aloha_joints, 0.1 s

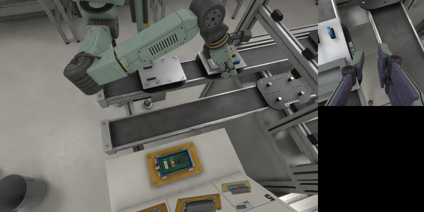R joints -5 105 -64 104 -82 79 23, 445 511 109, -2 57 -82, 100 3 0, 22. Torso joints 618. Base. Camera 834 279 568, -43 -1 -90, -9 100 4
[-0.079, 1.832, -1.109, 1.816, -1.428, 1.372, 0.408, 0.18, 0.618, 0.000, 0.000, 0.000]

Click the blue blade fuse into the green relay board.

[-0.182, 1.813, -1.117, 1.771, -1.389, 1.354, 0.281, 0.18, 0.618, 0.000, 0.000, 0.000]
